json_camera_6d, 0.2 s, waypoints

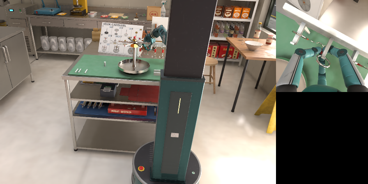R 86 -387 1977, -14 55 83, 98 20 3, 5, tips 0 -11 150, 9 5 150, -9 5 150. Base. Camera 1558, 4 -87 -49
{"arm": {"position": [0.086, -0.387, 1.977], "rotation": [0.152, -0.812, 0.563, 0.978, 0.205, 0.030], "gripper": 0.005, "thumb": [0.000, -0.011, 0.150], "index": [0.009, 0.005, 0.150], "middle": [-0.009, 0.005, 0.150]}, "base": [0.000, 0.000, 0.000]}

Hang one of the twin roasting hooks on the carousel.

{"arm": {"position": [0.085, -0.382, 1.956], "rotation": [0.150, -0.750, 0.644, 0.978, 0.207, 0.014], "gripper": 0.000, "thumb": [0.000, -0.006, 0.148], "index": [0.000, 0.000, 0.145], "middle": [0.000, 0.000, 0.145]}, "base": [0.000, 0.000, 0.000]}
